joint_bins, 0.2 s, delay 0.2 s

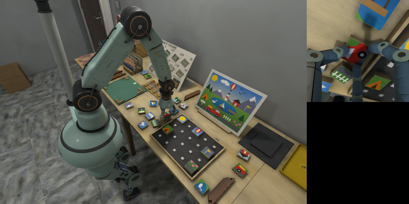R joints 11 32 125 4 16 73, 372 -76 39, 1 0 -100, 4 -100 0, 43, tips 0 -26 145, 28 14 146, -28 14 146. Torso joints 295. Base. Camera -41 -633 805, 37 63 -69, 85 -53 -4

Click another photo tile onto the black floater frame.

128 124 128 127 132 129 51 128 128 128 128 128 128 128 128 128 128 128 128 128
